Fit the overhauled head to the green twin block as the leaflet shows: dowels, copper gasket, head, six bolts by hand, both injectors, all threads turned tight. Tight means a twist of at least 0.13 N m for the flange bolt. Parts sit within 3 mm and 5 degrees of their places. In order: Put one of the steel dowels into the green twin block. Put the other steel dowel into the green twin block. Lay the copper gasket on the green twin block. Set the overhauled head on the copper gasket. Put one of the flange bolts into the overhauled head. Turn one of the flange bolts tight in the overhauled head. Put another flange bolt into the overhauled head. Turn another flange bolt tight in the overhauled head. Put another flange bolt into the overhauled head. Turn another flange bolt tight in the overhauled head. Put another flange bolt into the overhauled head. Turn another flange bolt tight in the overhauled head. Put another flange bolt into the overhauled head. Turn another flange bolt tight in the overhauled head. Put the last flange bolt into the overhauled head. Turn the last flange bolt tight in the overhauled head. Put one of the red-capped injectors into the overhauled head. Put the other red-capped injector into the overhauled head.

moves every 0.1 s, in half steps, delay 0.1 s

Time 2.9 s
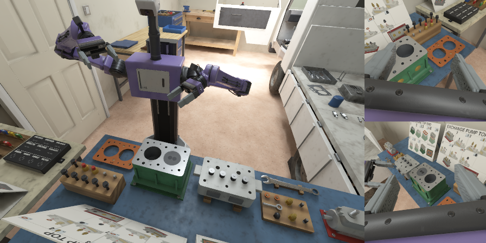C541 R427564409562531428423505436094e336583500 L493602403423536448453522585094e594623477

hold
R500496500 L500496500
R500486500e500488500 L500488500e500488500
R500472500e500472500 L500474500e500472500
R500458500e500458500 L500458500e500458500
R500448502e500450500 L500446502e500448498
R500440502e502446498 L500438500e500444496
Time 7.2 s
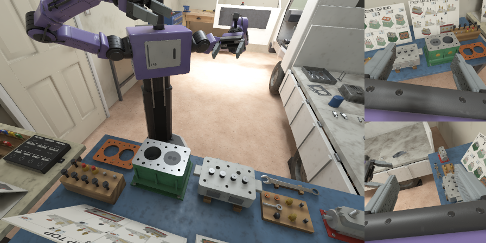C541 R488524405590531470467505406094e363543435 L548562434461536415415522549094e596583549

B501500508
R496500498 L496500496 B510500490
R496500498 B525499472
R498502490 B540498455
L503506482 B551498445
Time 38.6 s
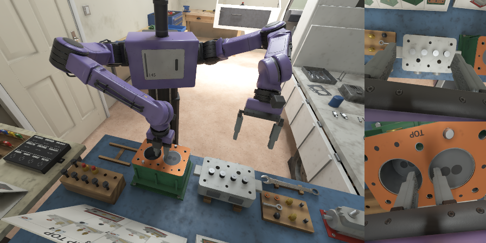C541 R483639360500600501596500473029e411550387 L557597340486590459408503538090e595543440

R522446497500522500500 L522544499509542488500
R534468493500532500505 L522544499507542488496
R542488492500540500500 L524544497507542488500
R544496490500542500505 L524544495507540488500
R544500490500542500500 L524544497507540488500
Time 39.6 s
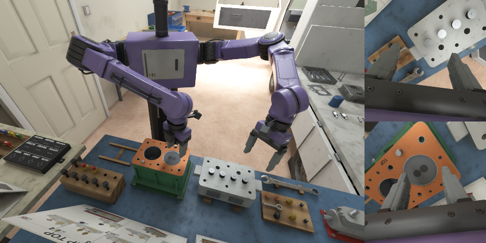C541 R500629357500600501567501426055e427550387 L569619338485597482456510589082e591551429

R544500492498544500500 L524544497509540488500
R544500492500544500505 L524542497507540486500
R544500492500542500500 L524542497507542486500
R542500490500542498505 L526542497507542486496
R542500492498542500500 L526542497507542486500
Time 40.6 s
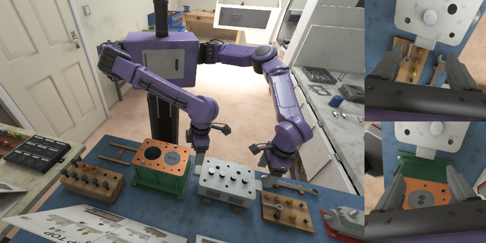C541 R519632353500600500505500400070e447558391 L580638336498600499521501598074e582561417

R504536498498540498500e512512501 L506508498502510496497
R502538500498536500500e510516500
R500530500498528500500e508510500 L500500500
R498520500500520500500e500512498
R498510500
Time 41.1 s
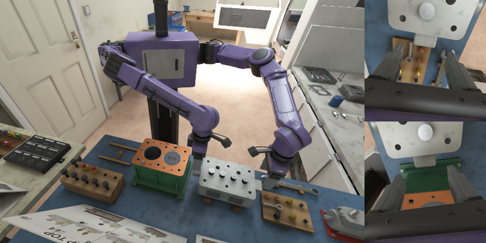C541 R520639353500600500476500403073e448561391 L581640336500600501527499596071e581562416

R500504500500504500500
R500500500
hold
hold
R500510500 L500510500
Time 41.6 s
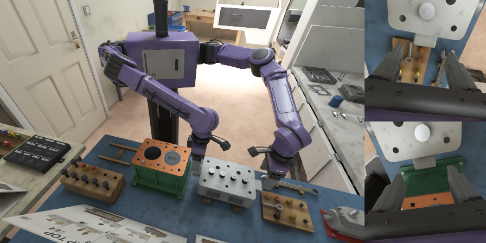C541 R520640353500600500473500404073e448562391 L581640336500600501527499596071e581562416

R500524500 L500524500498500500500
R500542502 L498544500
R500554500 L498556500
R502562502 L498562500
R502562500500500500496 L498560500500500500497
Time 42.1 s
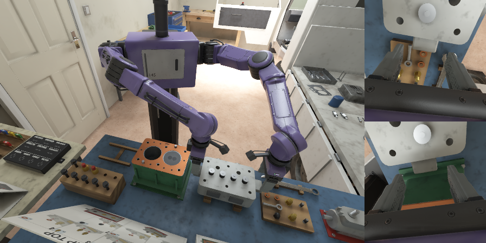C541 R520647353500600500473500404073e449566391 L581647336500600500527500596071e581565416

R504552500 L496550500
R504540498500500500490 L494540502498500500490
R510524498 L490524502
R512512499 L488512503
R510502498 L490502504500500500500
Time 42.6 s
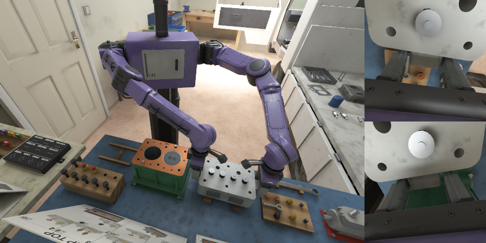C541 R521658353500600500473500404059e453575392 L580658336500600499527501596058e580571414

R506500498
R506500498500500498460 L492500502502500502460
R506500498500500498460 L492500502502500502460
R506500498500500500490 L492500502502500502490
R506500498500500500490 L492500502500500502490
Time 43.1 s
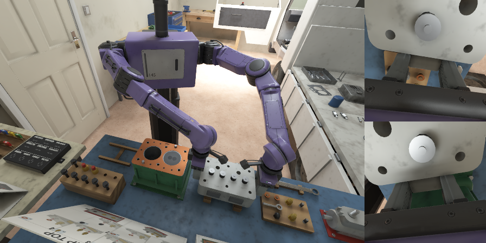C541 R521658352500600500473500404048e453575392 L580658336500600499527501596048e580571414

R506500500500500500490 L492500502500500502490
hold
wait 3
R506494498 L492496502
R506490498 L492490502
R506482498 L492482502
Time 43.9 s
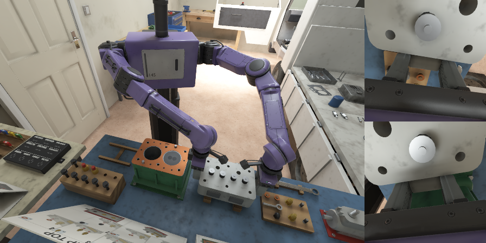C541 R521658352500600500474500404048e453575392 L580658336501600499526500596048e580571415

R506474500 L492474502
R506464500 L492466502500502502500
R504452502 L490454504
R502436504 L488434503
R500420504 L488416503
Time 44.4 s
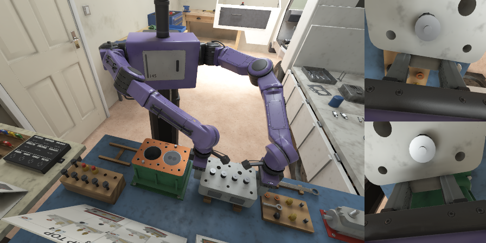C541 R522655352499600501474501403048e453572392 L581656336500600501526499597048e581569415

R498404506 L486398505
R496392504 L486388505
R492386504 L482370505
R486386505 L476370507
R474390511 L462374510
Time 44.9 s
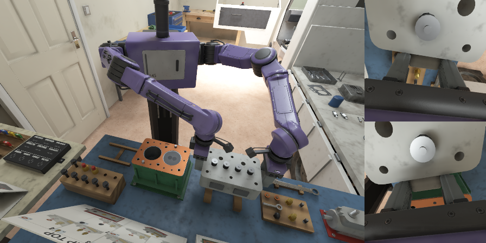C541 R521637352500600501474501403048e448560391 L580636336501600501526499597048e582558418

R459394514e454426500 L449386514
R443404518e440424499 L433400517
R431416521 L421412521
R421434525 L409428524e490458510
R415448526 L403442526e486464503
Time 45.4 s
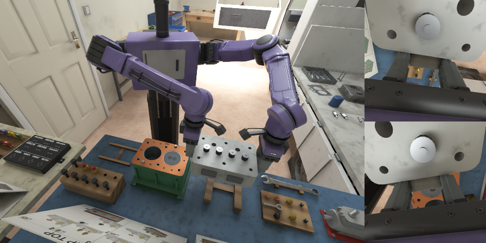C541 R510622354500600501474501403048e438548390 L569621339501600501526499597048e582550420

R411460528 L399454526e484472499
R409466528 L399462528e486478499
R411472528 L401466528e482480495
R411474528 L401470528e478482493
R411476530 L401472528e474482491
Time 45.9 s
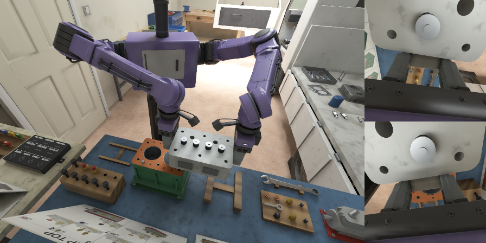C541 R488619359500600501474501404048e413540391 L546618344501600500526499596048e578544420

R411478528 L401474528e472484489
R411480528 L401476528e471486487
R413486528 L403480528e469490485
R417490528498502500500 L407486528498502504500e469492485
R423496527 L413490526e469494485
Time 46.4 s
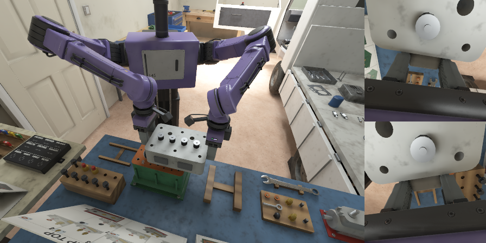C541 R467620364500600501473501404048e394538396 L526619348501600500527499596048e571543417

R433496523 L423492525e469498483
R447492520 L437490521e475500487
R465488517 L455486518e482498491
R480484511 L469480513e488496495
Le492494498
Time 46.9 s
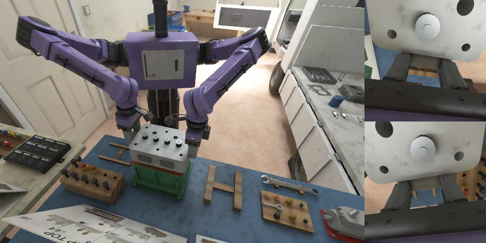C541 R455623368500600501473501404048e383539401 L513622351501600501527499596048e565543414

hold
L494476508
hold
hold
R504482508 L494480510
R504488510498500502500 L492486510498502506500
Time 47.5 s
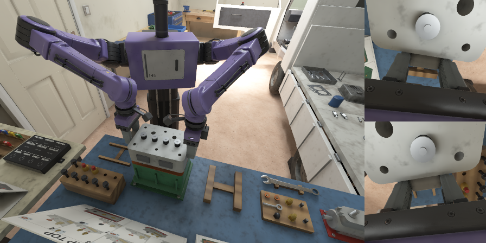C541 R454624368500600501473501404048e383539401 L513622351501600500527499596048e565544413

R504492510 L491492512
R504492510498500502500 L494492510
R504492508 L494490510
R504492506 L494490508
R504494506 L494490508
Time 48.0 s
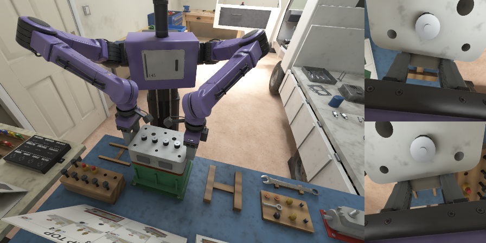C541 R454626369499600501473500404048e383540400 L513626352500600500527500596048e566545413

R504496506 L494492506
R506486506 L494494506
R506486504 L496494506
R506486504 L496494508
R504490506 L494496508
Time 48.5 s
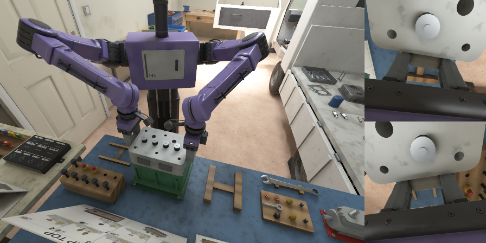C541 R454629369498600501473500404048e384540399 L513629352499600500527500596048e566547412

R504490504 L494496508498500504500
hold
hold
R504502504498500500520 L494510508498500504520
hold
hold
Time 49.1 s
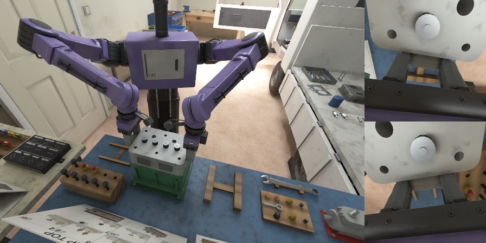C541 R454629369498600500472500404064e384541399 L513629352499600500528500596062e566547412

hold
R502498500 L494500502
R498490498 L498492500
R494476496 L502480496
R492452496 L504454496
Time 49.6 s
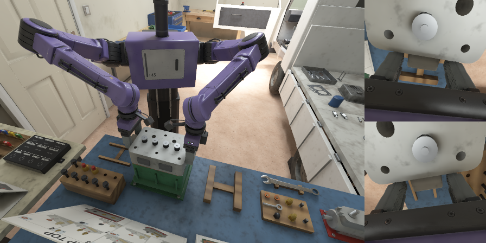C541 R454628369498600500473499404068e384541399 L513629352498600499528501596068e567547412

R494430498 L504432498e499464516
R494420498 L508420498500494502500
R491420488500500500485 L514422499498486504500
R476444457 L524438493496474508500
R461470424500500500484 L532456491496466510500
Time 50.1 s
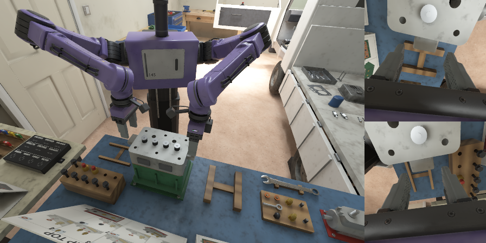C541 R451612366499600499473499404053e381536405 L515613352496600497520504598068e569540417

R450496402 L537474488495460512500
R446514396500500500496 L539480488495458512500
R448538404 L539482488493458512500
R454562414500498498500 L538482490493460512500
R461586430 L538482490493460512500
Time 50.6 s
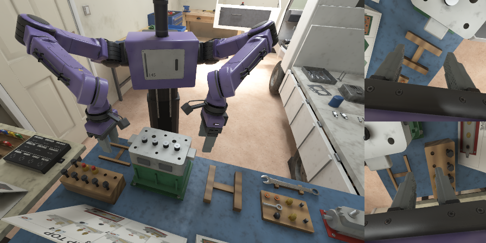C541 R440617344499600500473500404034e382541400 L524608349488599490487509599068e578540423

R469598441 L538482490493460512500
R474600451 L539482488493458512500
R478592459 L538482490493458512500
R483570471 L540482490493458512500
R489548482 L540482490493460512500
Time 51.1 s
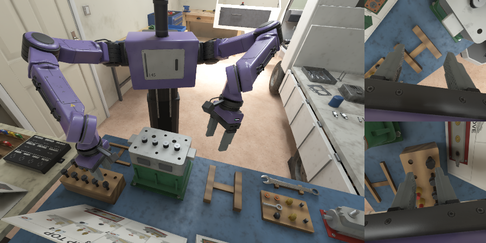C541 R434638333500600501473501404034e385552394 L533604346484597480454510588068e585541429

R496524492 L540482490493460512500
L540482490493460512500
R500502500 L540482490493458512500
L540482490495458512500
L541480488493460512500
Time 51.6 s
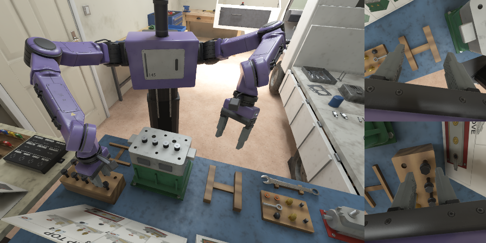C541 R433641331500600500473500404034e386553393 L542600344483594470427508568068e591541434

L541480488494460510500
L540482490493460512500
L540482490493460512500
L540482490493460512500
L536484490496462510500
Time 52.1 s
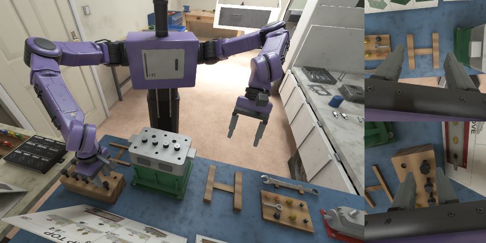C541 R433641331500600500473500404034e386553393 L552595341485590460409503541068e594542439

L528488491496472508500
L518492495496480504500
L510494498498490502500
L504498500
hold
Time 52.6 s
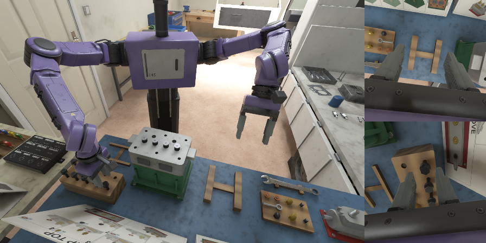C541 R433641331500600500473500404034e386553393 L556594340488589456404500527068e596542441

hold
R500506500
R500514500
R502528500
R502536500
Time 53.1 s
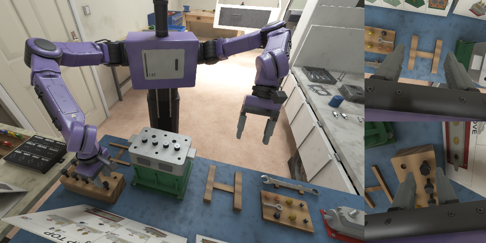C541 R433642332500600500473500404034e386554393 L556594340488589456404500527068e595542441

R502534498500500498500
R500524500
R500512500
hold
hold
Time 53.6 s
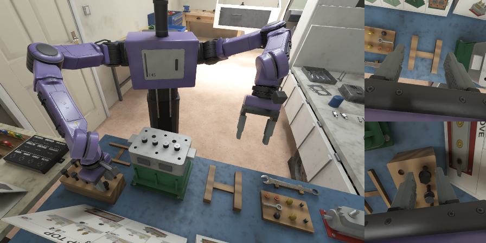C541 R433648331501600500473500404034e386557391 L556594340488589456404500527068e595542441

R500500500500500500466
hold
hold
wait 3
R500488500500494500500
R500472500500488500500
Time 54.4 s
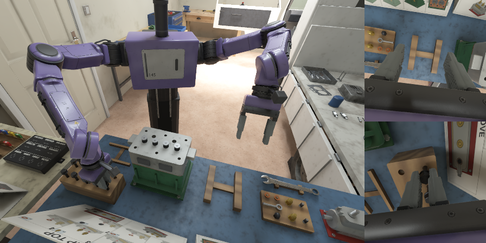C541 R433648331501600500473500404016e386557391 L556594340488589456404500527068e595542441

R500446500500478500500
R500424500500468500500
R500406500500460500500
R500398502500458500500
R502396502500456500500
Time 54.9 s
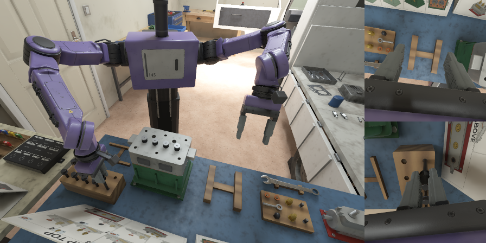C541 R433636331501600500492500400016e385551394 L556594340488589456404500527068e595542441

R504396502500456500500
R510394502500456502500
R516392507502456502500
R522390509502456502500
R524394509500456500500
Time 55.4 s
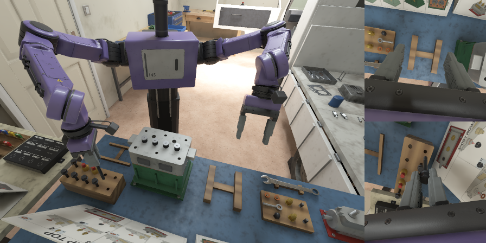C541 R435609332500600500531500405016e386539399 L556594340488589456404500527068e595542441

R532404511500456500500
R543420516500456500500
R559440523500456500500
R573460527500456500500
R587476534500456500500
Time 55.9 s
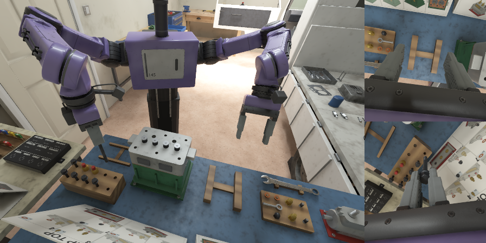C541 R445590336500600500562500421016e392532400 L556594340488589456404500527068e595542441

R596490538500456500500
R602498540500456500500
R602502540500456500500
R598502538500458500500
R593502536500460498500
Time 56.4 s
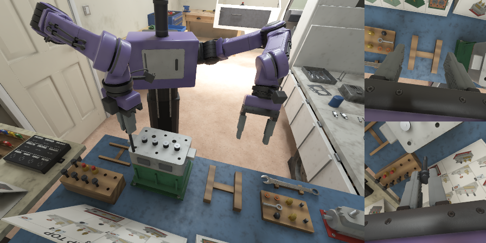C541 R465588343500600500583500445016e402531398 L556594340488589456404500527068e595542441

R573500529500468498500e548496496
R549500520500478498500
R524500511500490500500
hold
hold
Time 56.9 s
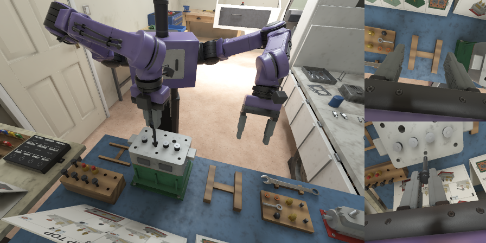C541 R481589349500600500594500465016e412530397 L556594340488589456404500527068e595542441

hold
hold
R500510500
R500522502
R500538502
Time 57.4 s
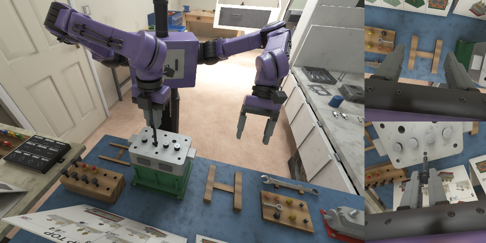C541 R480589349500600500594500465016e412530397 L556594340488589456404500527068e595542441

R500546502
R500544500
R500538502
R500544500
R500558500
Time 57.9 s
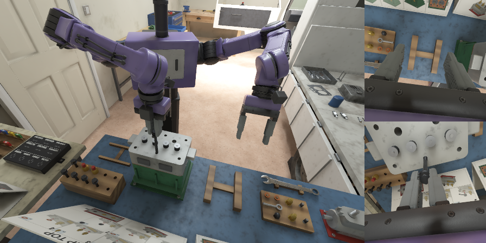C541 R481599349500600500594500465016e411534395 L556594340488589456404500527068e595542441

R498572500
R500576498
R500572498
R500564498
R500546500
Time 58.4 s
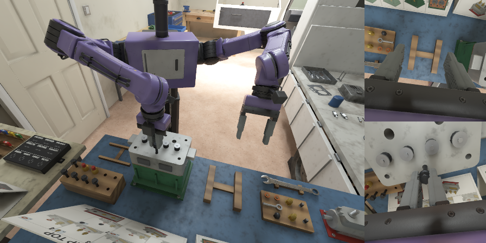C541 R480616349500600500594501465016e410542390 L556594340488589456404500527068e595542441

R500530500500506498500
R500514500500542498500
R500506500500584500500
R500504500500612500500e504494502
R500504500500620500500
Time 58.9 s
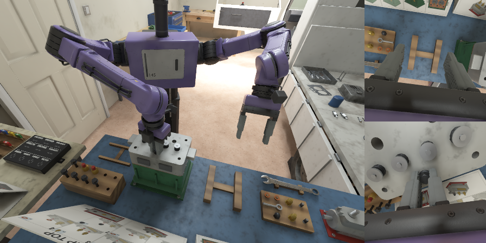C541 R481620349500600500578500437016e410543390 L556594340488589456404500527068e595542441

R500504500500622500500
R498504500500622500500
R498504500500622500500
R498504500500622500500
R498504500500622500500
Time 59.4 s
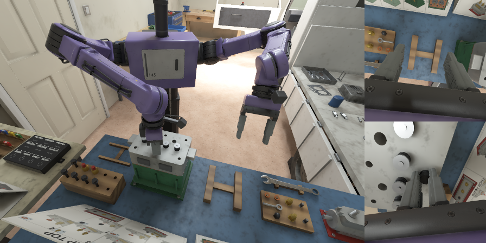C541 R481621349501600500493500400016e411542390 L556594340488589456404500527068e595542441

R498504500500622500500e508492502
R498504500500622500500
R498504500502622500500
R498504500502622500500
R498504500502622500500
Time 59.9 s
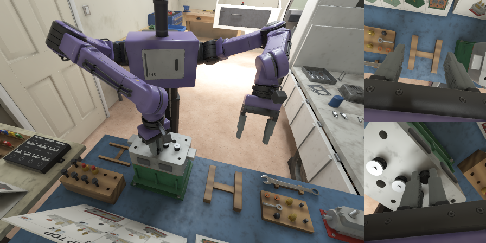C541 R481621349501600499414500449016e412540391 L556594340488589456404500527068e595542441

R500504500500622500500
R500502500500622500500e510490504
R500502500500622500500
R500502500502622500500
R500502500502622500500
